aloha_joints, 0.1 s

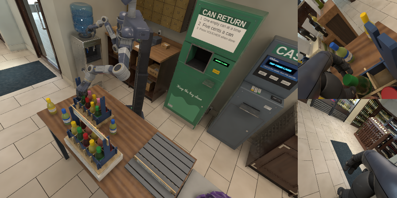R joints 63 27 -16 118 40 -97 -21, 423 -408 345, 24 -1 -97, 97 -3 24, 38, tips 15 20 124, 24 73 125, 7 74 125, -10 40 66, -21 39 60. L joints 77 75 -122 107 23 -65 98, 430 367 154, 0 -1 -100, -76 -65 0, 26, tips 15 -25 124, 24 -65 126, 6 -66 125, -10 -43 56, -22 -42 51. Torso joints 787. Base. Camera 185 1314 1013, -24 -70 -67, -97 18 15
[1.341, 1.301, -2.122, 1.863, 0.406, -1.135, 1.709, 0.27, 0.015, -0.025, 0.124, 0.024, -0.065, 0.126, 0.006, -0.066, 0.125, -0.010, -0.043, 0.056, -0.022, -0.042, 0.051, 1.097, 0.465, -0.277, 2.052, 0.700, -1.698, -0.374, 0.40, 0.015, 0.020, 0.124, 0.024, 0.073, 0.125, 0.007, 0.074, 0.125, -0.010, 0.040, 0.066, -0.021, 0.039, 0.060, 0.787, 0.000, 0.000, 0.000]

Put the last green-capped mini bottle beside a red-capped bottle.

[1.343, 1.371, -2.057, 1.921, 0.497, -1.174, 1.677, 0.42, 0.015, -0.020, 0.125, 0.024, -0.074, 0.126, 0.006, -0.074, 0.125, -0.010, -0.042, 0.059, -0.021, -0.040, 0.056, 1.097, 0.470, -0.276, 2.053, 0.702, -1.702, -0.371, 0.40, 0.015, 0.020, 0.124, 0.024, 0.073, 0.125, 0.007, 0.073, 0.125, -0.010, 0.040, 0.066, -0.021, 0.039, 0.060, 0.786, 0.000, 0.000, 0.000]
